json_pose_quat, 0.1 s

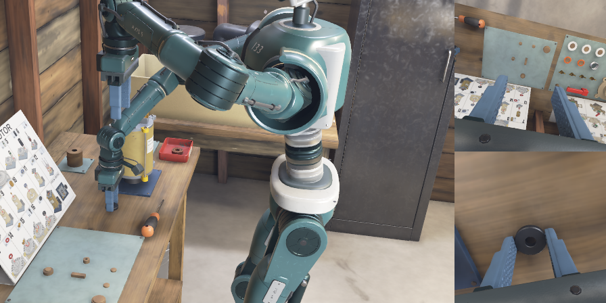R 503 -41 16, 0 -2 -100, 0 100 -2, 37. L 385 292 458, 1 0 -100, 2 100 0, 55. Base. Camera 78 1403 921, 6 -90 -43, -99 -10 7
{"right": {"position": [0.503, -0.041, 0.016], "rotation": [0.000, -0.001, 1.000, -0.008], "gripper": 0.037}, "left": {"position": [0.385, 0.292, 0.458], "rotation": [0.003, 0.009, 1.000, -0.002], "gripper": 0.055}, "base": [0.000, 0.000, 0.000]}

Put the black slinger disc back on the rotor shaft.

{"right": {"position": [0.503, -0.041, 0.029], "gripper": 0.027}}
